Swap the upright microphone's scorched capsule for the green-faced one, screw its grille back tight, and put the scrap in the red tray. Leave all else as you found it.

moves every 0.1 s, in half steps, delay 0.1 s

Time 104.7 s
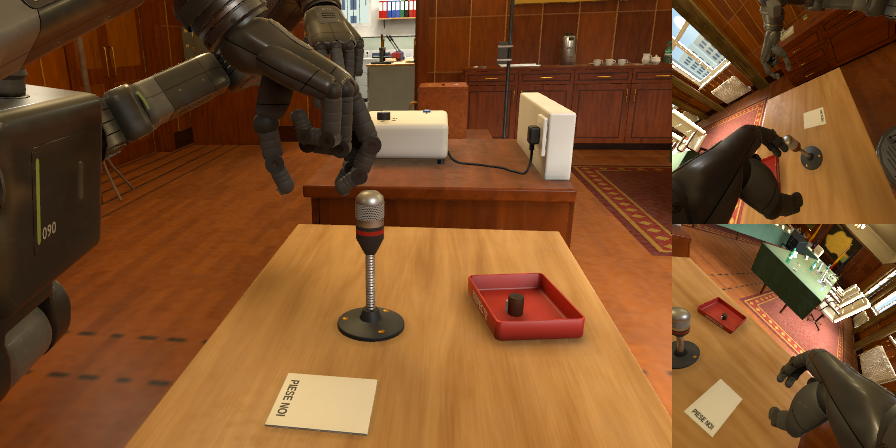C517 R494527372500600500600500499036t515521624i524572625m506572625r490541566l478539559e431508309 L495520463500600500474500596060t515491624i523415625m507415625r490460566l478461559e452506543

hold
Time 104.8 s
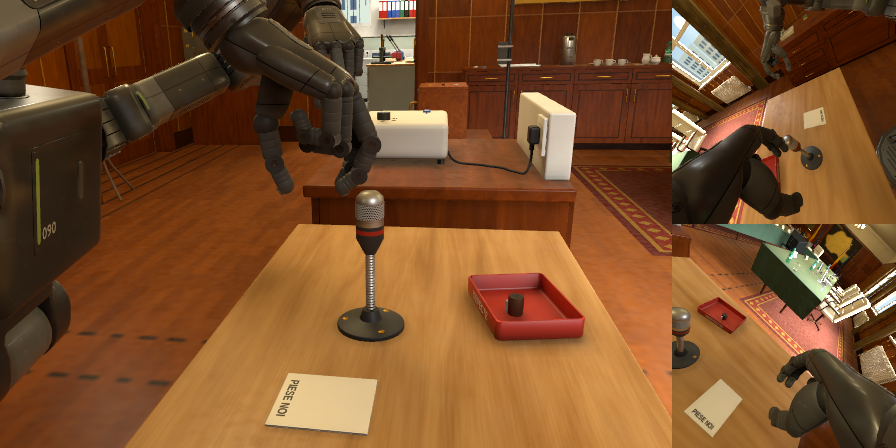C517 R494527372500600500600500499036t515521624i524572625m506572625r490541566l478539559e431508309 L495520463500600500474500596060t515491624i523415625m507415625r490460566l478461559e452506543

done
